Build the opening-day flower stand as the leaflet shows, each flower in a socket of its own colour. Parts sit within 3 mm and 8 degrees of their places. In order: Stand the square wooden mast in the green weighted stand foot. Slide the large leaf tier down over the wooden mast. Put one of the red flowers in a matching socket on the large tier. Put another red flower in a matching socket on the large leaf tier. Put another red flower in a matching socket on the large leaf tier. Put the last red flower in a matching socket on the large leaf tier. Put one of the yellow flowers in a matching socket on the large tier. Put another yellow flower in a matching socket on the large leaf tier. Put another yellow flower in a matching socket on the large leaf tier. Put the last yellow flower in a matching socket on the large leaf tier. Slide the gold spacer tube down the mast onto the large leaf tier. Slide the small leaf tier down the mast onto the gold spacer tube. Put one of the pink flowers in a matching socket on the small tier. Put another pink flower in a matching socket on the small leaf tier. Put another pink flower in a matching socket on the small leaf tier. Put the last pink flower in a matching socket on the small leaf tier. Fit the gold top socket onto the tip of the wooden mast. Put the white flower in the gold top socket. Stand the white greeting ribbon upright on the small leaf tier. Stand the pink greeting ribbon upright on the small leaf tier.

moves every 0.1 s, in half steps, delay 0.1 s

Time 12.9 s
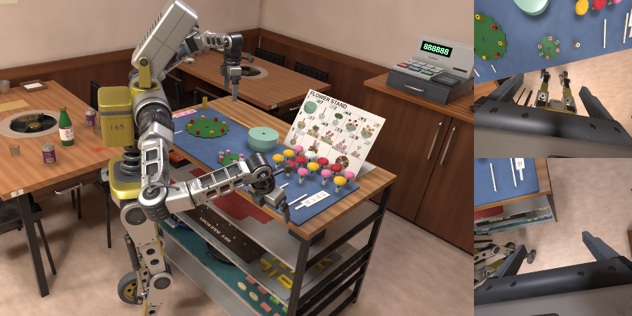C530 R538693511531591529568500427110e457667485 L506658658500600500525500403110e462621716

B500500416
B500500418
B500500421
B500500423
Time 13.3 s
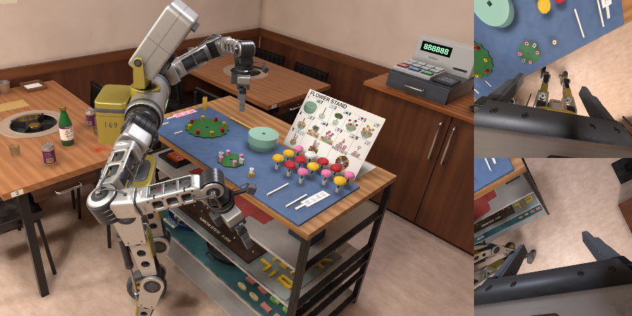C530 R511693485537591521548500412110e426667480 L516658635500600500500500400110e488621702

B500500426
B500500428
R502500502 B500500431
B500500434
